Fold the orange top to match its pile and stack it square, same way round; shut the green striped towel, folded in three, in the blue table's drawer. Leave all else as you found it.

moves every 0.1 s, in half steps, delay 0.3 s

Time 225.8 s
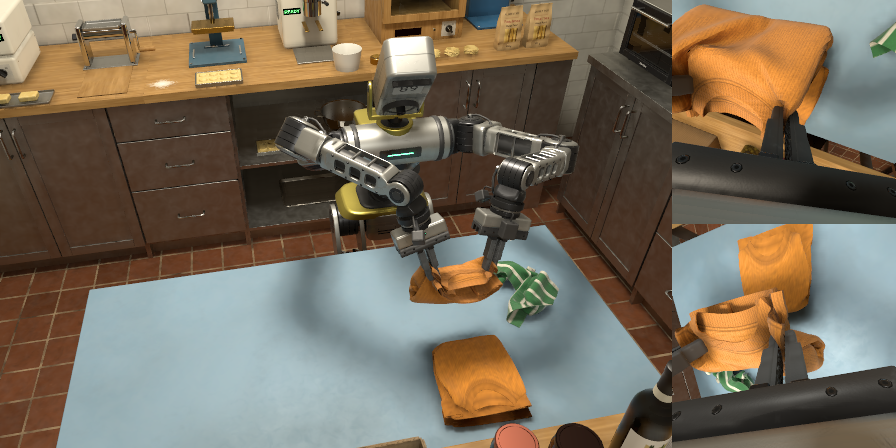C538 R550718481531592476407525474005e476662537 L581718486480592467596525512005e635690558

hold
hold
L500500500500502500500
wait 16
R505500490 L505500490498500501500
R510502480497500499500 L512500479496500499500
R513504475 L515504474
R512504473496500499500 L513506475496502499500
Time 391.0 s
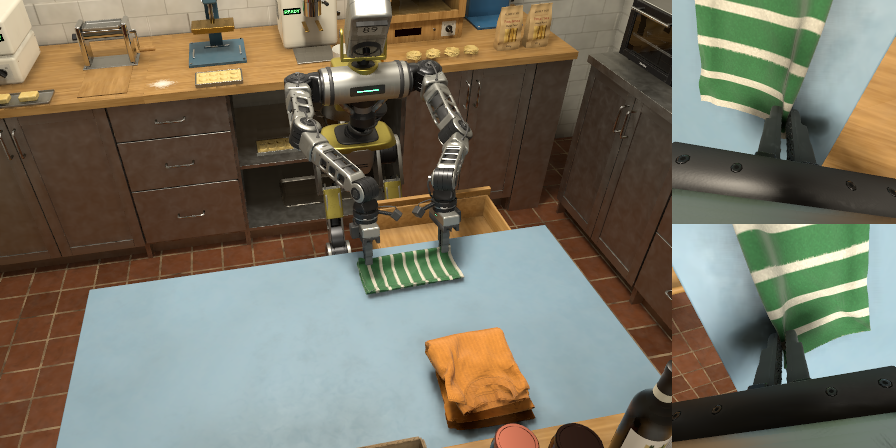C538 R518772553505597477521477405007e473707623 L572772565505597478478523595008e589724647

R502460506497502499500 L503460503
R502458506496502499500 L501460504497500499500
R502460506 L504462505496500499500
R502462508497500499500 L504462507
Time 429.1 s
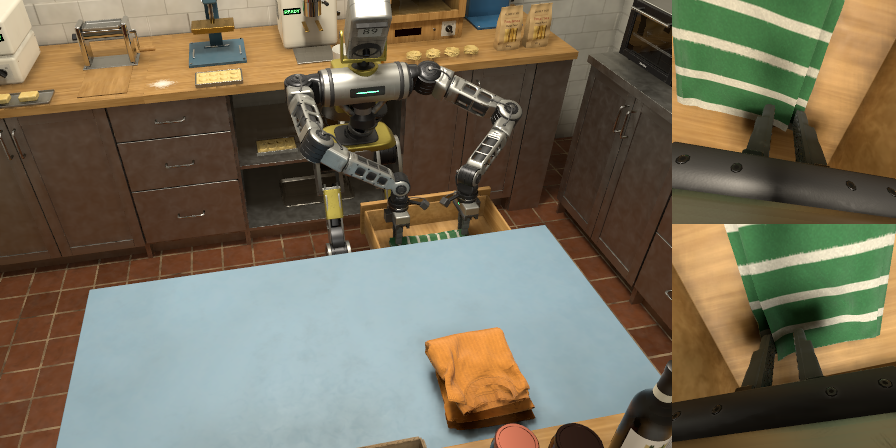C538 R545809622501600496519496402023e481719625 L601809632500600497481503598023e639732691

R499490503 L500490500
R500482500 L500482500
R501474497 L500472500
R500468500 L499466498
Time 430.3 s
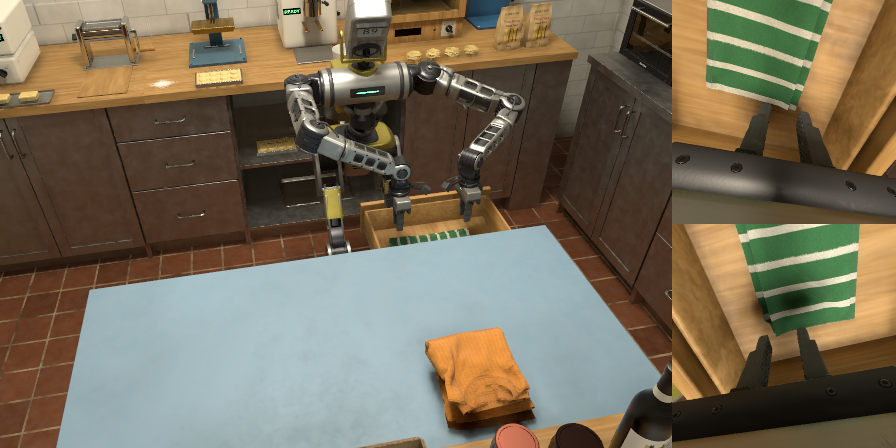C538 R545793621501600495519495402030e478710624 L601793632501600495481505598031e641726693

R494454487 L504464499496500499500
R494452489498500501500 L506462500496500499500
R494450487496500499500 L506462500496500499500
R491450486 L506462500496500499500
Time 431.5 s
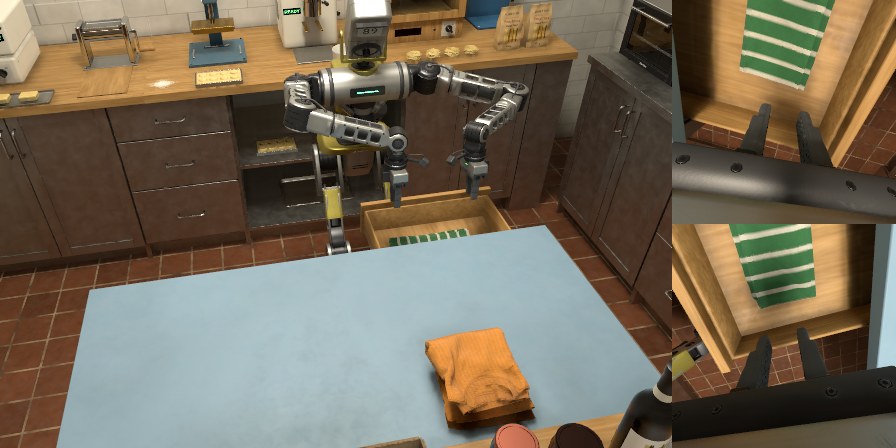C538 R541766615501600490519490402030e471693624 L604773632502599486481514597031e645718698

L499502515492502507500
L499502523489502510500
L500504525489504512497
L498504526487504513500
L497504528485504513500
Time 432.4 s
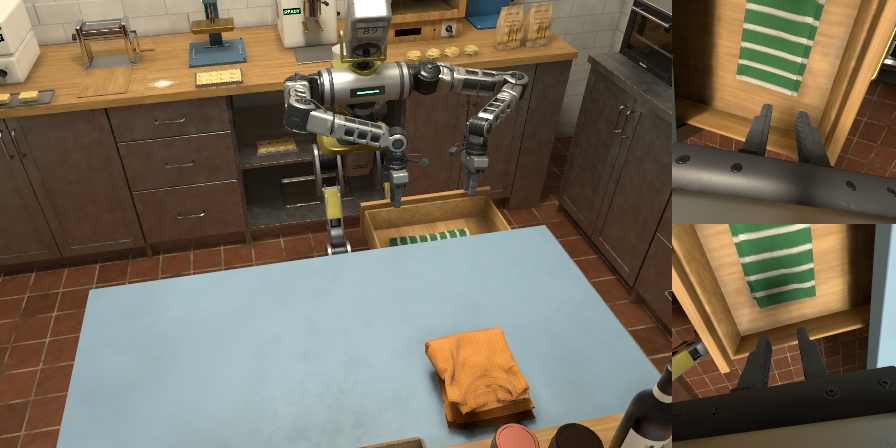C538 R541766615501600491519490402030e471694624 L603774639490596473482525595028e648715714

L496508547490504516500
L497508549495504512500
L497504530498504507500
L499502509
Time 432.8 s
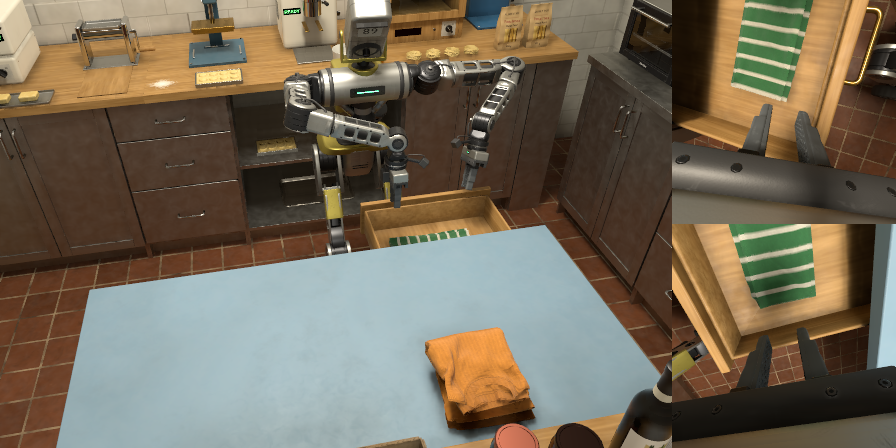C538 R541766615501600491519490402030e471694624 L602775647480591464483533593028e647707730

Le501488496
hold
Le500484494
Le501476491
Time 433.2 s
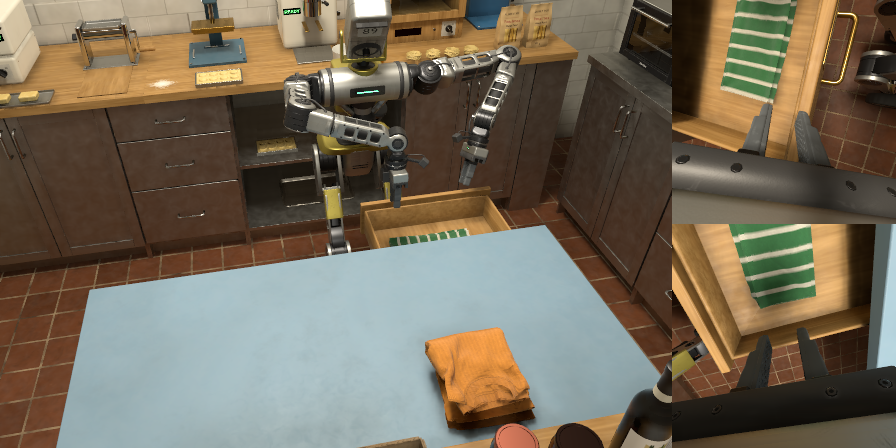C538 R541766615501600490519490402030e471694624 L602776655472588461483535592028e645703738

hold
Le499482492
L500500500e498476488
Le498476488
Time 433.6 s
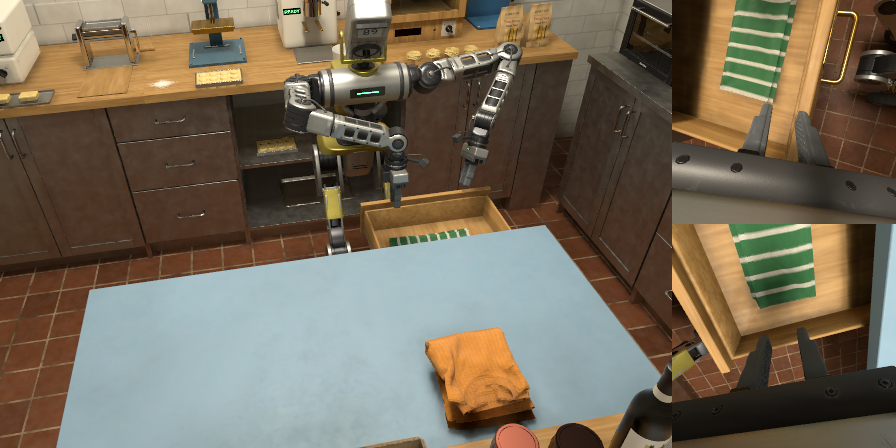C538 R541767615501600490519490402030e471694624 L602776655472588461483535592028e645699736

Le498476488
Le498474486
Le497472484
L501500502e494468483
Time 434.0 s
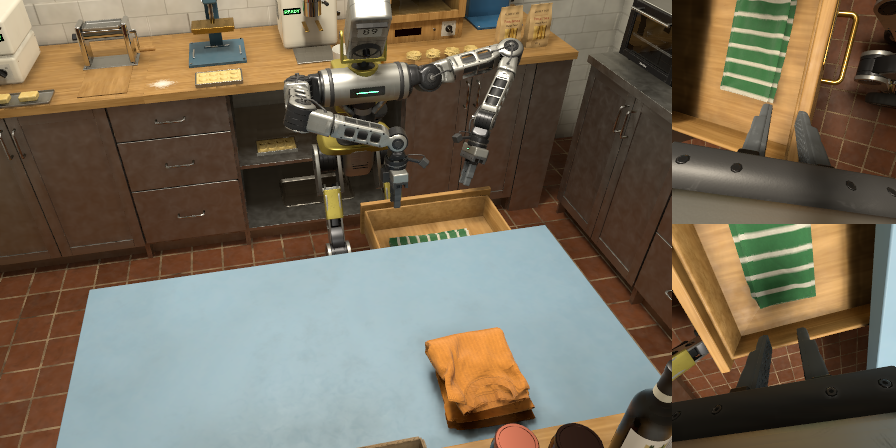C538 R541766615501600490519490402030e471694624 L602776655472588461483535592028e645694734

L497504522499502504500e489454491
L494508548497504509500e480448509
L494512559495504512500e481460521
L494514552495504512500
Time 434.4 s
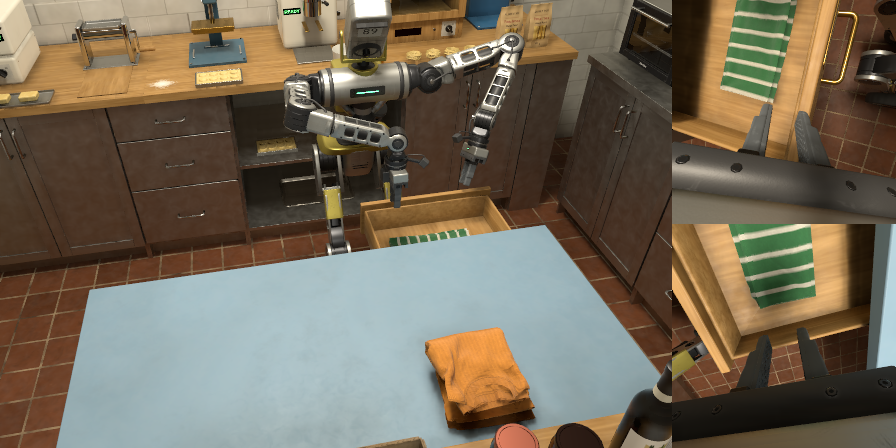C538 R541766615501600490519490402030e471694624 L602776655472588461483535592028e644688730

L492518540495504510500
L489524531491504505500
L486526521490502501500
L483522514492502501500e504488453
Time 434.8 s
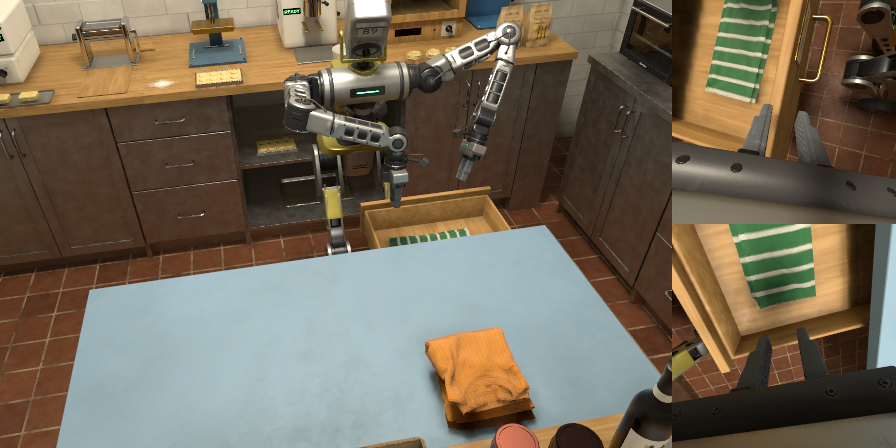C538 R541766615501600490519490402030e471694624 L601778666464584460482536591028e641680734

L482522510494500500500e506484429
L483526507493500498500e509500436
L475534506489500497500e515532449
L465542507487500498500e522560464
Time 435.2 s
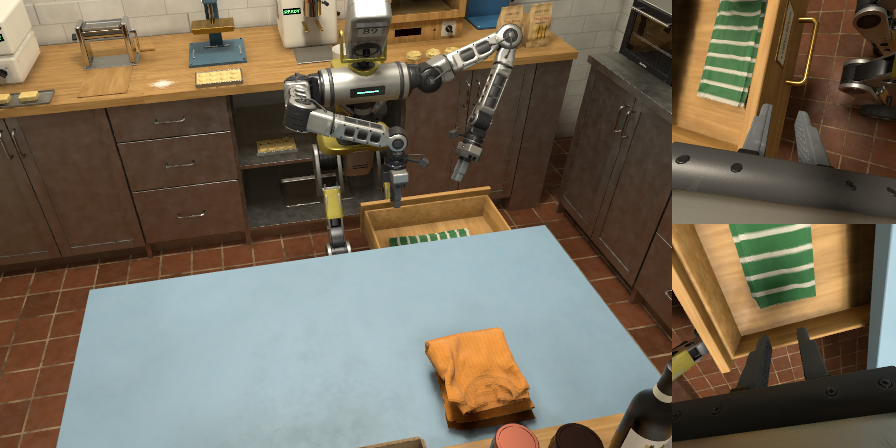C538 R541766615501600490519490402030e471693624 L598783671462580454483542589028e641681731

L460544507487500498500
L463540502486500496500
L465532496488500495500
L468526493488500495500
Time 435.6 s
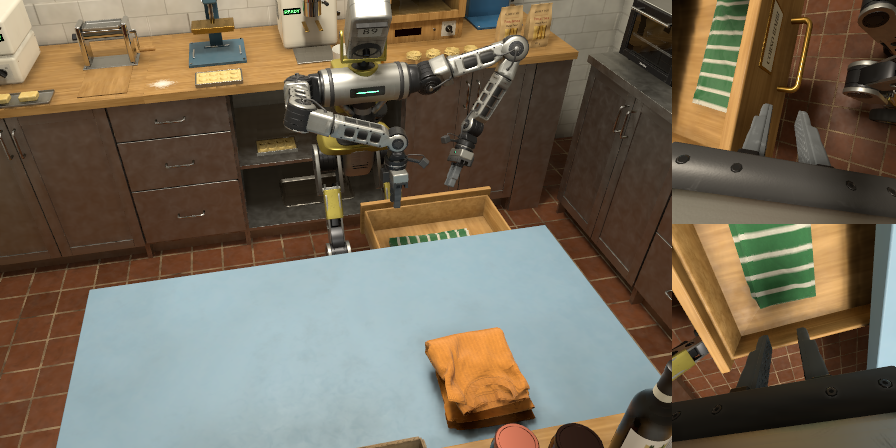C538 R541766615501600490519490402030e471694624 L592791672463577448483549585028e645687719

L470522493487498494500
L472520492489498493500
L472518490490498495500
L472516490490498495500
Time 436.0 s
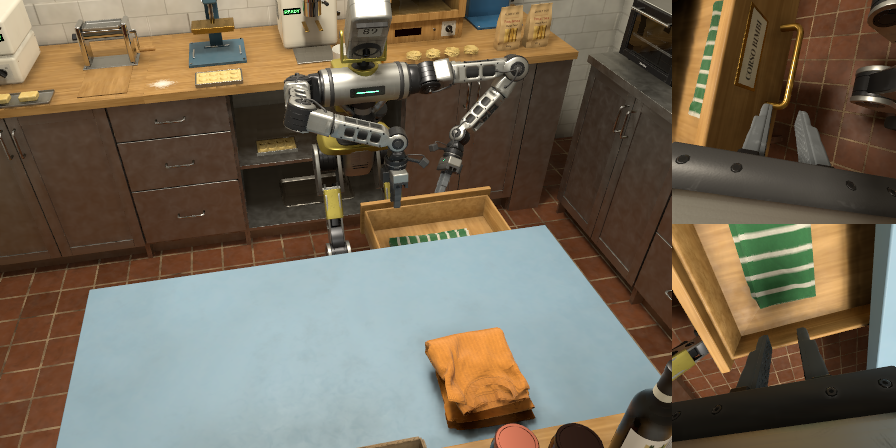C538 R541766615501600490519490402030e471694624 L584798672466573441484558580028e648705724

L472512492490498495500
L474510492491498497500
L476510491492498496500e482546514
L476508491492498496500e489538497
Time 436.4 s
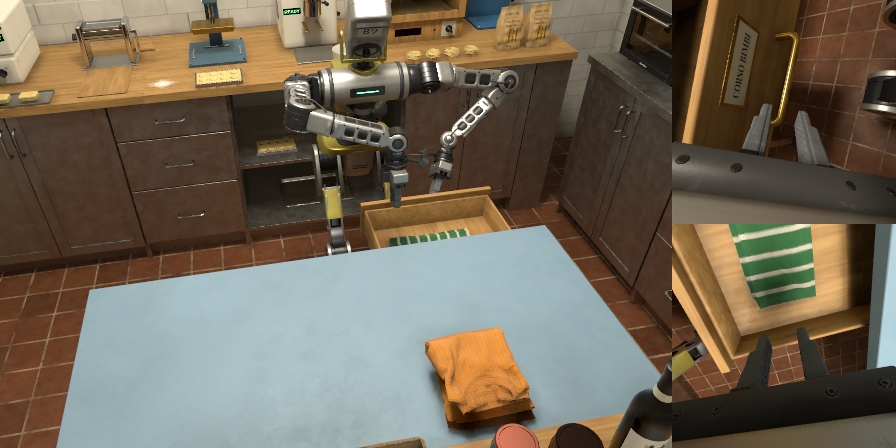C538 R541766615501600490519490402030e471694624 L578803670470569434485565575028e644722737

L479504492492500496500e493530490
L481504493495500497500e493526492
L488502495497500499500e494516496
Le497506499
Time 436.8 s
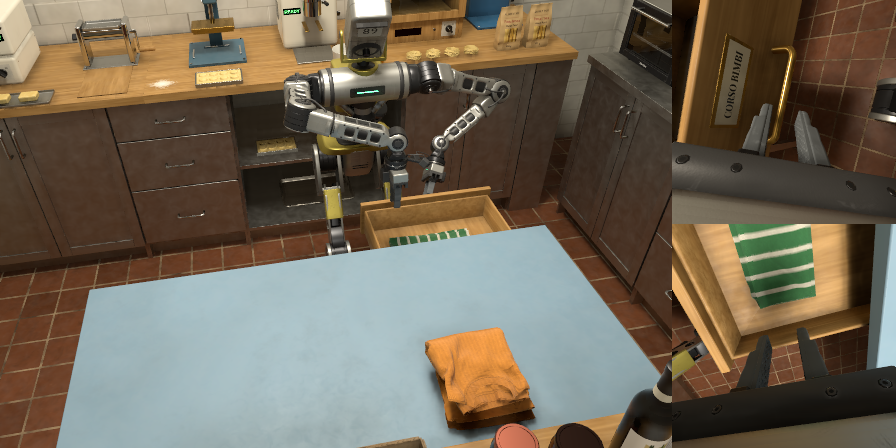C538 R541766615501600490519490402030e471693624 L573805668474566429486570570028e640733740

hold
hold
L497508490e499510490
L494518481e496520480
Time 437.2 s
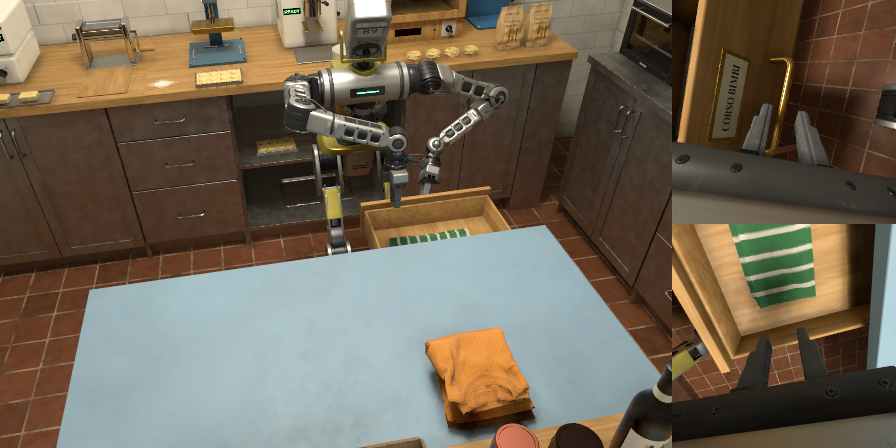C538 R541766615501600490519490402030e471694624 L570805667475564428487572568028e639737739

L493520479e495522478
L493516483e496518480
L493514485e496516482
L496512487500500500497e498512486
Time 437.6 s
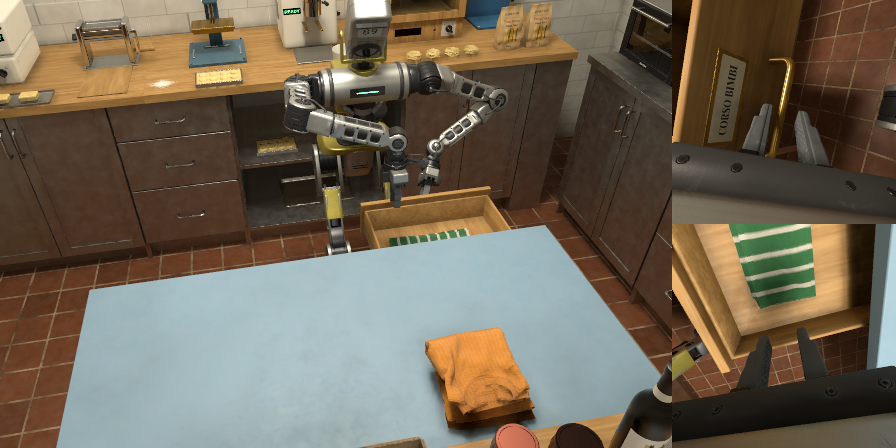C538 R541766615501600490519490402030e471694624 L570807665475564428487572568028e638739737

L499508490e499508492
L500504494501500502494e500504494
L499500496e499502496
L499498498500500500494e499500498
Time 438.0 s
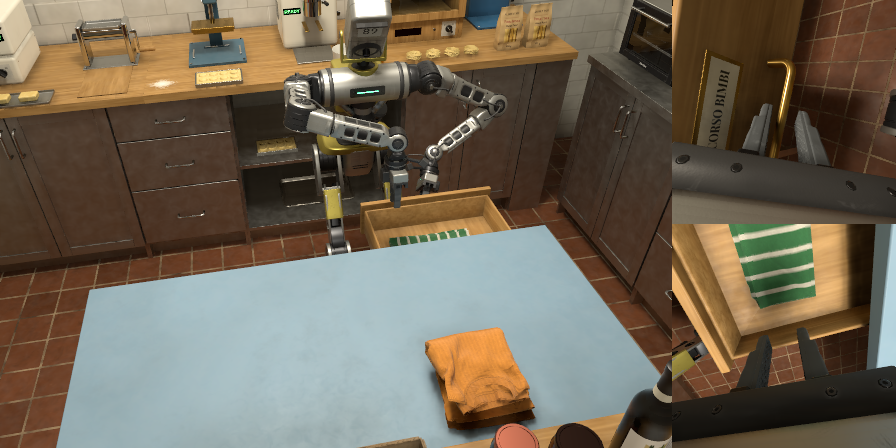C538 R541766615501600490519490402030e471694624 L568810661475564428487572568024e638743734

L501498497e501498497
Le501498497
hold
hold
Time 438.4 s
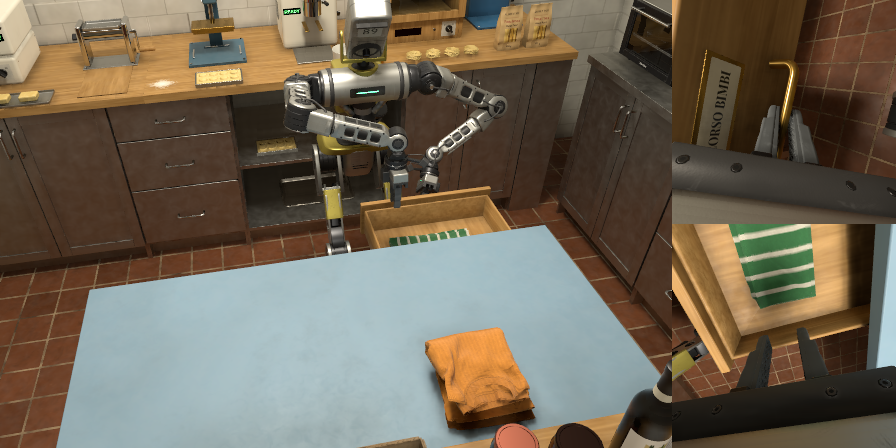C538 R541766615501600490519490402030e471694624 L568811660474564428487572568012e638743733

L500500500500500500496
hold
L500500500e502498493
Le504498492
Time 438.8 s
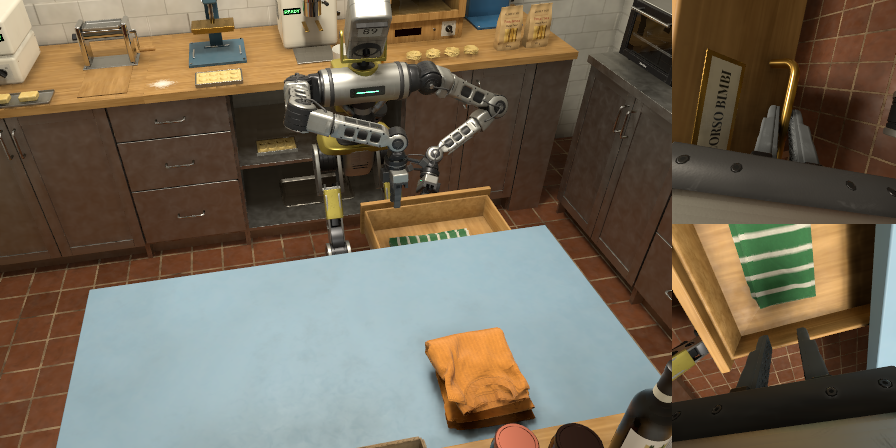C538 R541766615501600490519490402030e471694624 L568811660474564428487572568012e638743732

hold
hold
L500500500500500500495
L500500500500500500495
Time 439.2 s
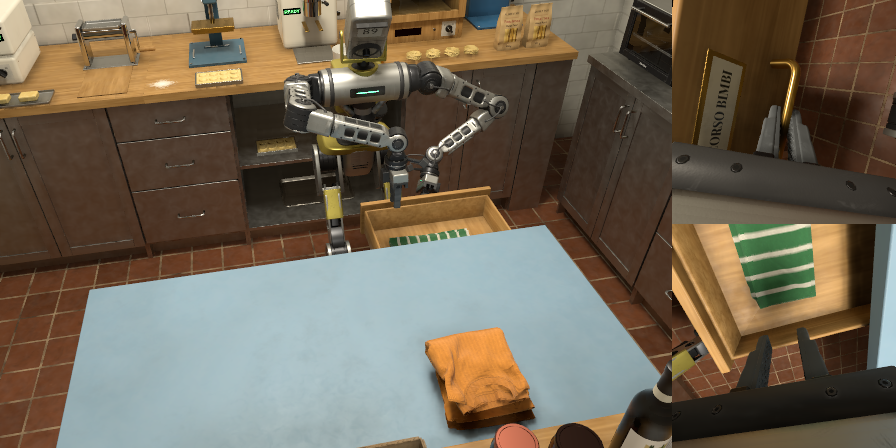C538 R541767615501600490519490402030e471694624 L568810660474564428486572568010e638743732

L500500500499500498495e502498493
hold
hold
hold
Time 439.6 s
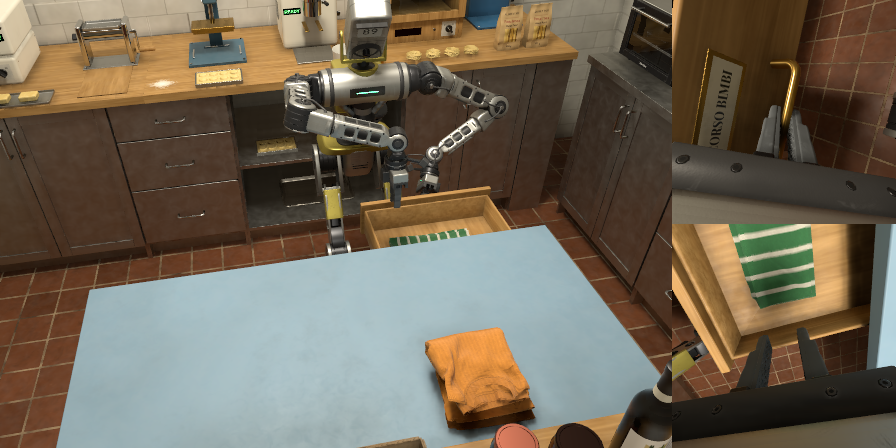C538 R541766615501600490519490402030e471694624 L568810660474564428486572568010e638743732

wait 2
L499500498
L501500496
L501500491
L501500485
L503500478
L505500471
L506500467
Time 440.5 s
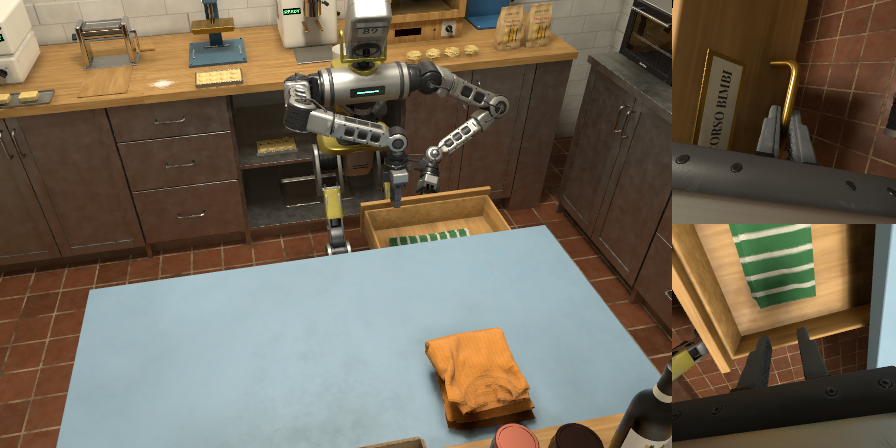C538 R541766615501600490519490402030e471694624 L568810660474564428486572568010e638742731

L507500462
L508498460
L507498456
L508498453
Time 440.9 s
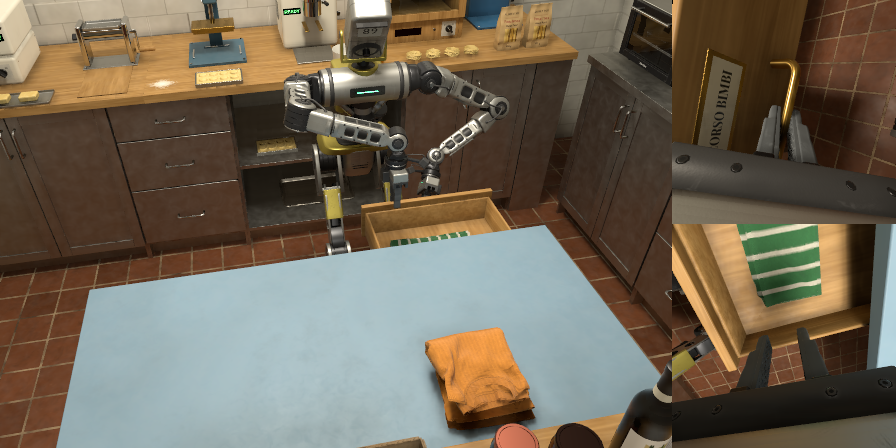C538 R541766615501600490519490402030e471694624 L569810656474564428486571569010e639743729

L508498453
L507498456
L507498456
L506498454
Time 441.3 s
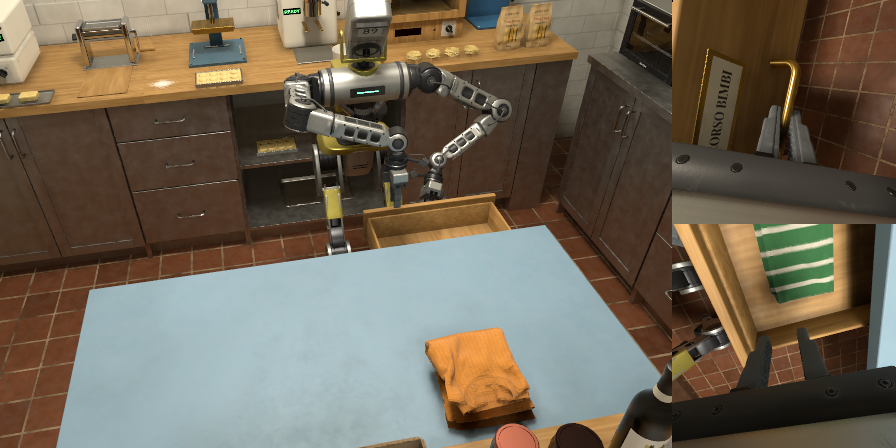C538 R541766615501600490519490402030e471694624 L570811649474565428486571569010e639743722

L508498453
L506498454
L506498454
L506498454
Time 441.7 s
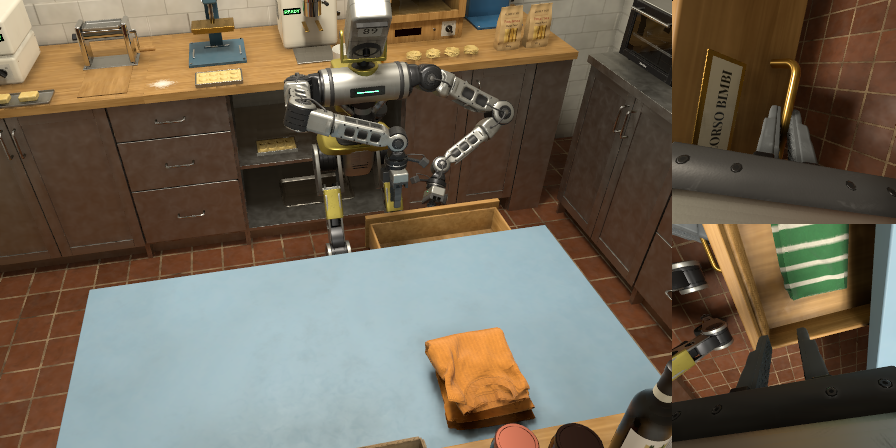C538 R541766615501600490519490402030e471694624 L572811641474565428486571569010e640742716

L506498454
L506498454
L506498454
L507498456
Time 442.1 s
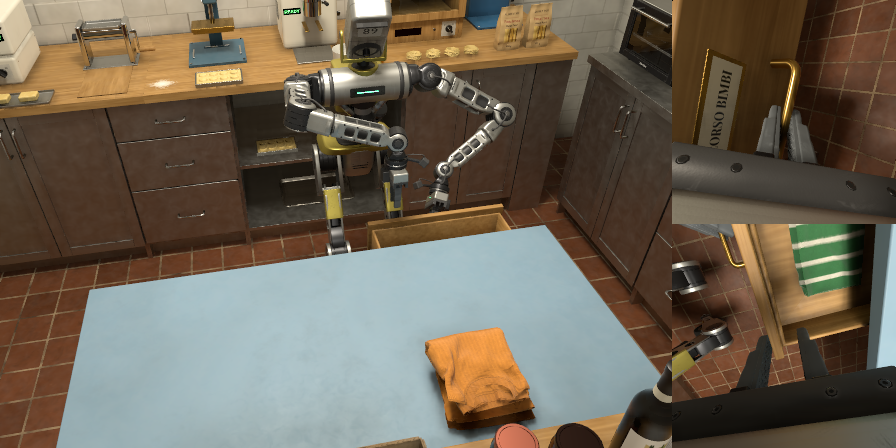C538 R541766615501600490519490402030e471694624 L573811633474565428486571569010e640741709

L507498456
L506498454
L506498454
L506498454
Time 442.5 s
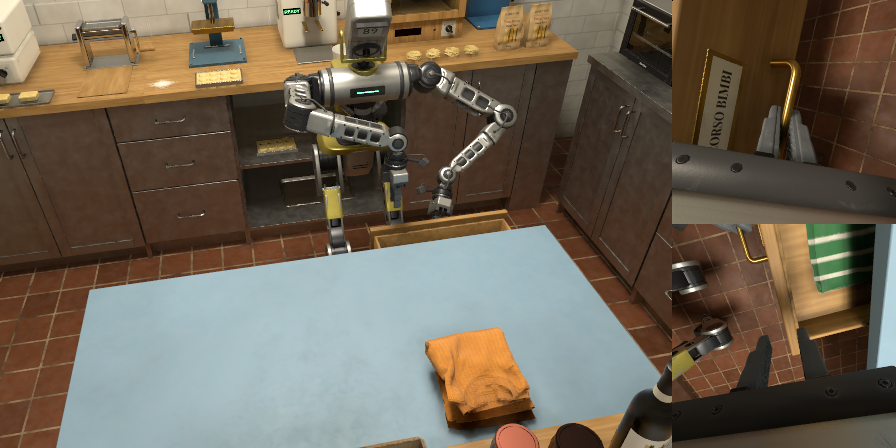C538 R541766615501600490519490402030e471694624 L575811625474565428486571569010e639740703

L506498454
L506498454
L505498456
L505498456
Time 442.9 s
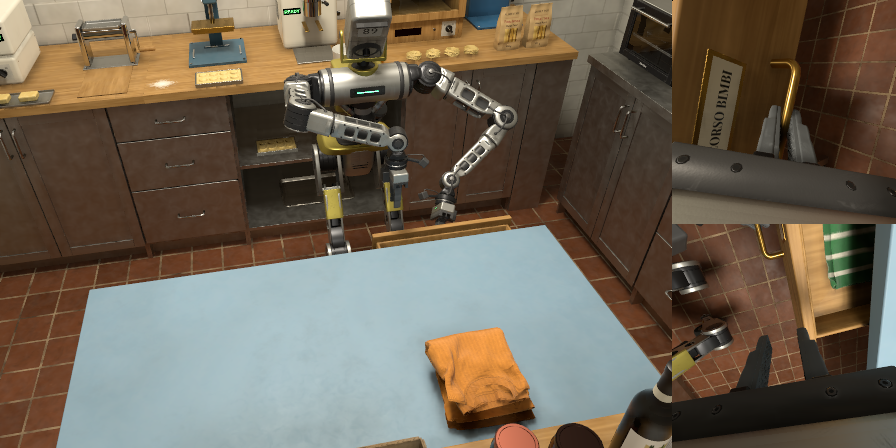C538 R541766615501600490519490402030e471694624 L577811617474565428486571569010e638739697

L506498454
L506498454
L505498458
L504498461
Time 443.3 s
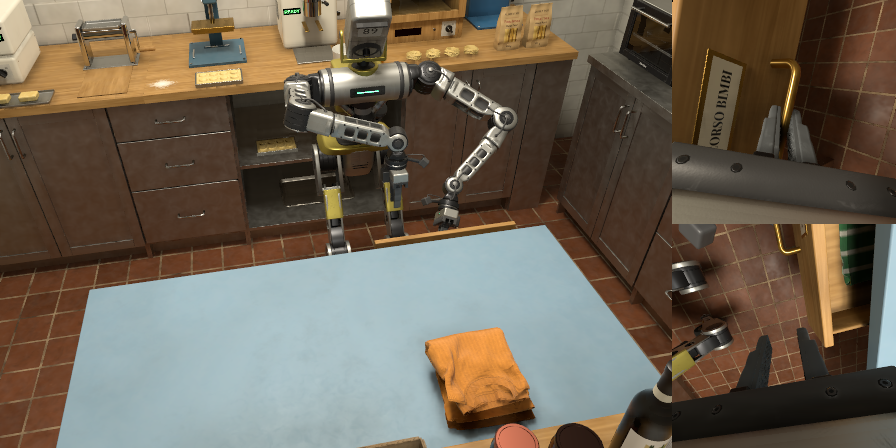C538 R541766615501600490519490402030e471694624 L578811609474565428486571569010e637738692

L503498463
L504498467
L502498472
L502498474
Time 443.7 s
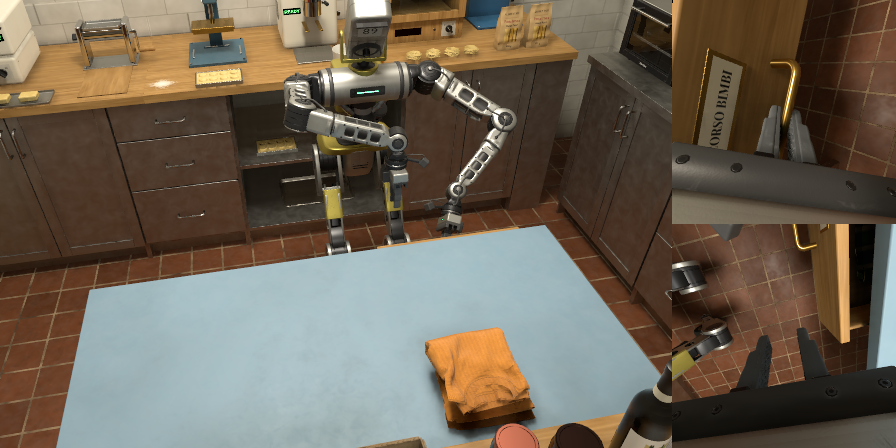C538 R541766615501600490519490402030e471694624 L579811602474565428486571569010e635736686

L501498477
L500498481
hold
hold
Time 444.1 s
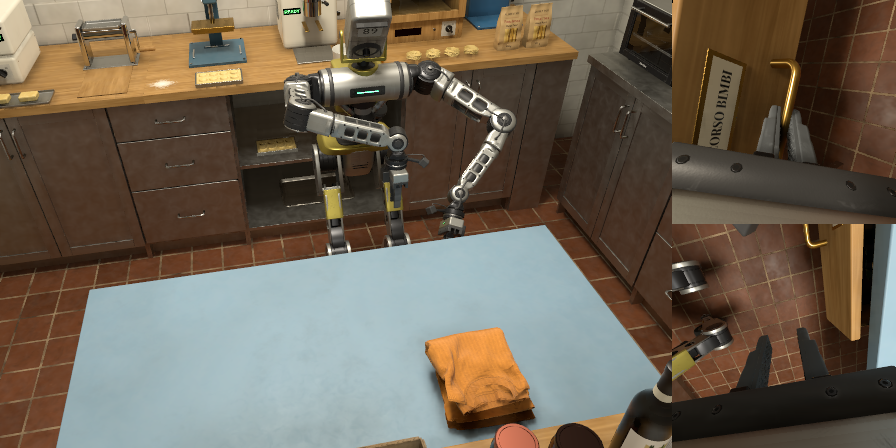C538 R541766615501600490519490402030e471694624 L580811598474565428486571569010e633735683

hold
L498498488
L500498485e496492489
L500498481e493494483
L500498481e493492483
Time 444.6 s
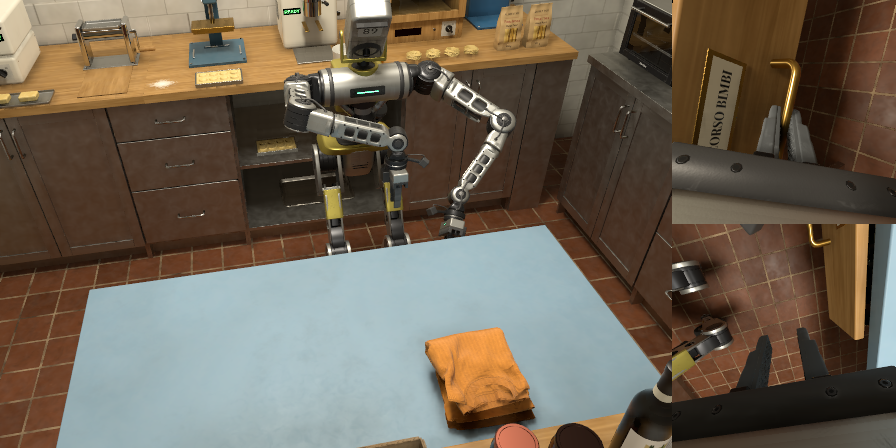C538 R541766615501600490519490402030e471694624 L581811596474564428486571569010e633735682

L500498481e493492483
L500498481e493492483
L500498481e493492483
L500498481e494492487
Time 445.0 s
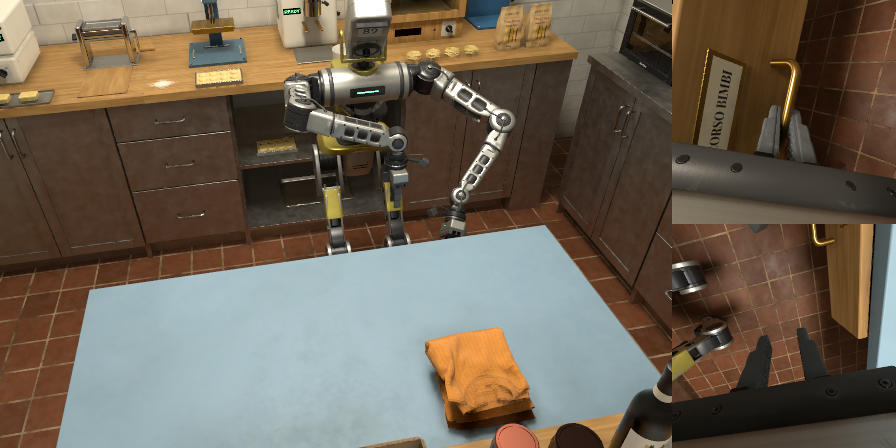C538 R541766615501600490519490402030e471694624 L581811595474564428486571569010e632734680

L499498484e494492487
L499498484e491496486
L499498484e491494486
L499498484e494490487
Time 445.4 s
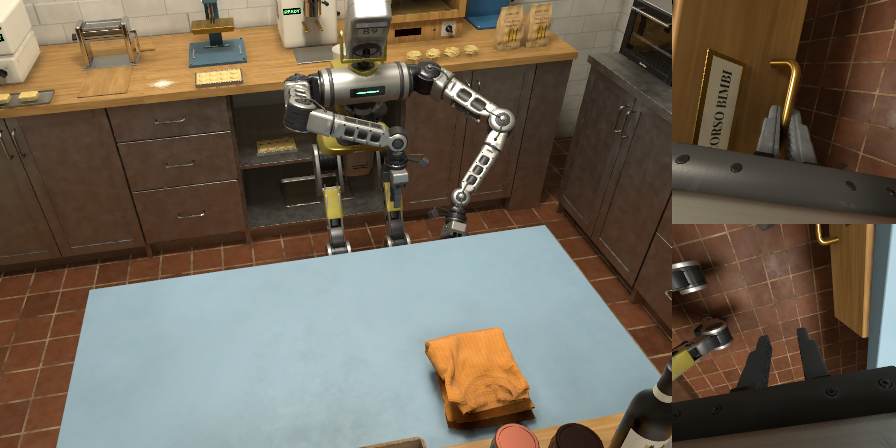C538 R541766615501600490519490402030e471694624 L581811593474564428486571569010e632732678

L500498485e493492485
L500498485e494494489
L500498485e491494486
L500498485e492494488
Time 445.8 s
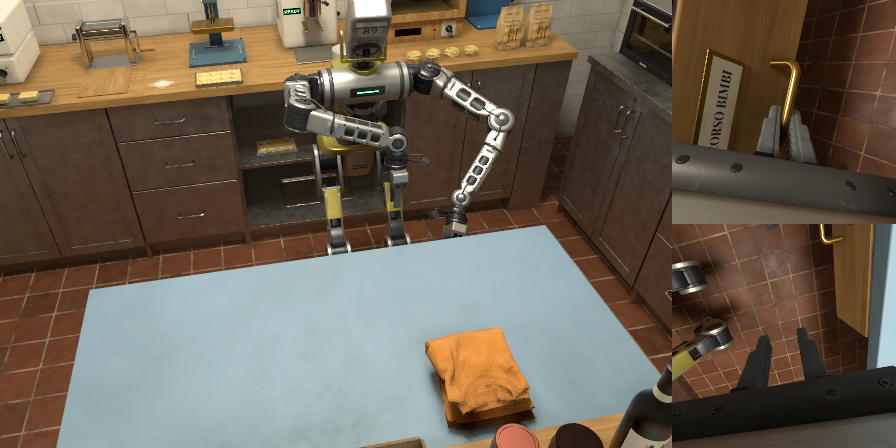C538 R541766615501600490519490402030e471694624 L582811591474564428486571569010e631731676

L500498485e491496486
L501498483e491494486
L500498481e491494486
L501498479e491494486
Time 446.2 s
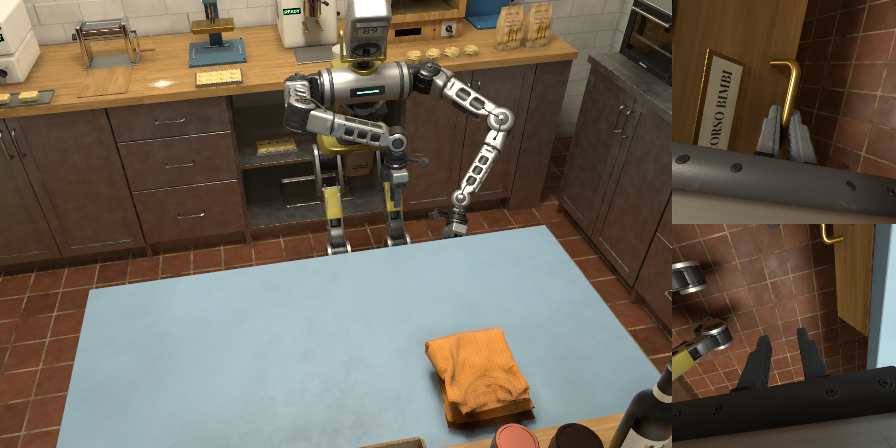C538 R541766615501600490519490402030e471693624 L582811591474564428486571569010e630730674

L499500498500500500500e501502502
Le502506506
hold
hold
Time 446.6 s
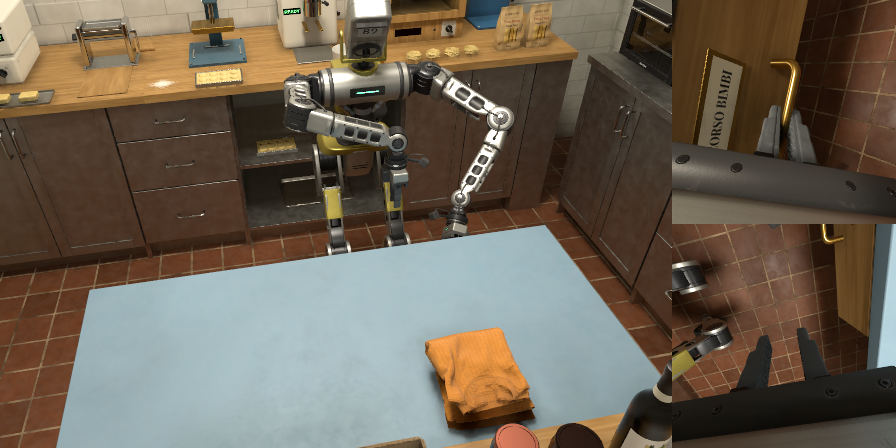C538 R541766615501600490519490402030e471694624 L582811591474565428486571569010e630728673

hold
hold
L497498497497500499510
hold
L496500499498502501507e496498493
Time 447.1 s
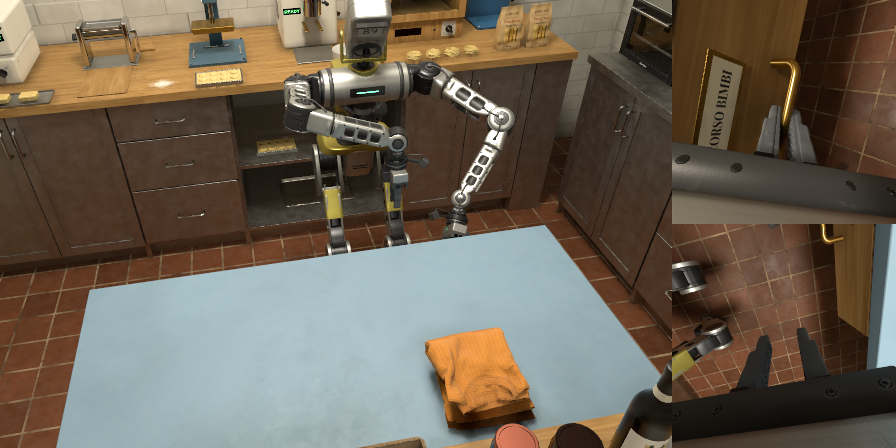C538 R541766615501600490519490402030e471694624 L582811591474565428486571569010e630729674

Le499496496
L501500502500500500506
hold
hold
